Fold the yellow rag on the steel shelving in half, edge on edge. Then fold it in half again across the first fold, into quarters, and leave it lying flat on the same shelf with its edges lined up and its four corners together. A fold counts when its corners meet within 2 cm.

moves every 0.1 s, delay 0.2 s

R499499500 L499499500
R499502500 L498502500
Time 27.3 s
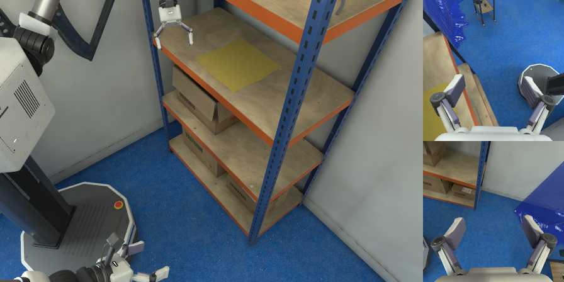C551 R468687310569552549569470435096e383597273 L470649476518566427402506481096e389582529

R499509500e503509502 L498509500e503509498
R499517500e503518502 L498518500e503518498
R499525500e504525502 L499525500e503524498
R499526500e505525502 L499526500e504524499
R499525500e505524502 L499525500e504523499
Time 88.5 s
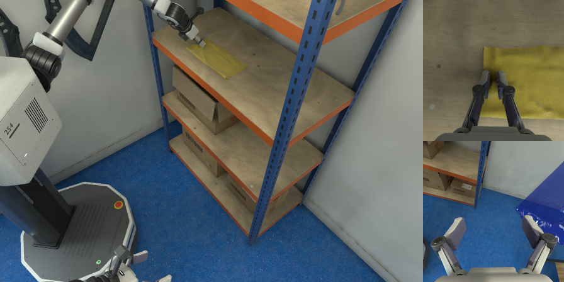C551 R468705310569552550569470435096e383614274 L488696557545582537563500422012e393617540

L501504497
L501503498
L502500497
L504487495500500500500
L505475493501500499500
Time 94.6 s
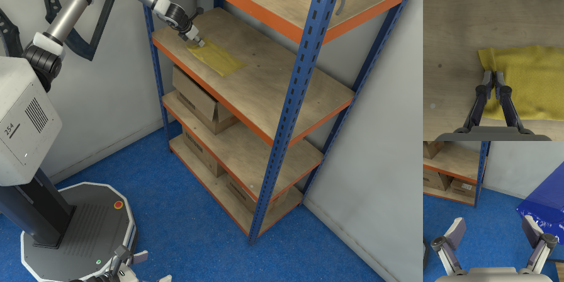C551 R468705310569552549569470434096e383614274 L488696557544581538564501423003e393617540

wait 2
L500502499
L501499497
L504487495
L505475494
L503476495
hold
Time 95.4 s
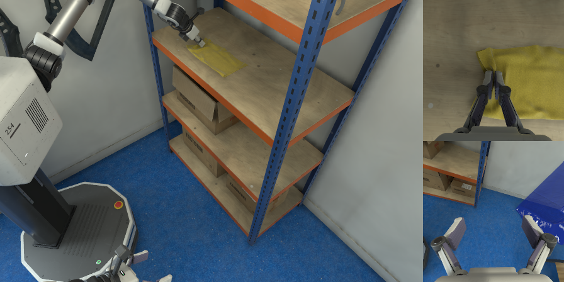C551 R468705310569552549569470435096e383614274 L489695556544582537564501423003e394616539

hold
hold
hold
hold
hold
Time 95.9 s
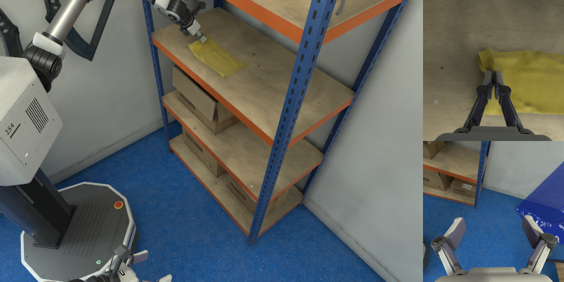C551 R468705310569552549569470435096e383614274 L490689555544582537564500423003e394613537

L503490493
L509481487
L517473478500500499500
L523472471
L527476466501500498500
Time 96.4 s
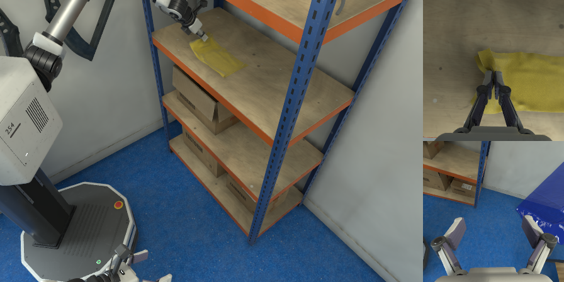C551 R468705311569552549569470435096e383614274 L493685552544582537564500423003e395610534

L529483464
L529497464501501498500
L527512466501501498500
L523525471
L520530476
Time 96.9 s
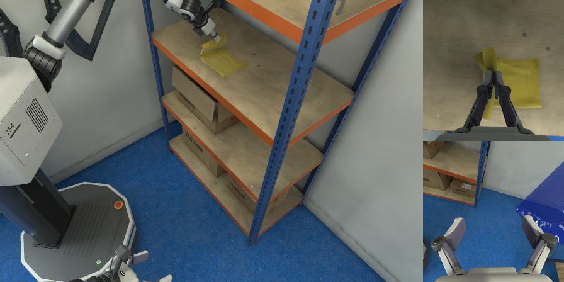C551 R468705310569552549569470434096e383614274 L507678535546580539564501423003e408601515

L517528479500500499500
L514523482
L508513489500500499500
hold
hold
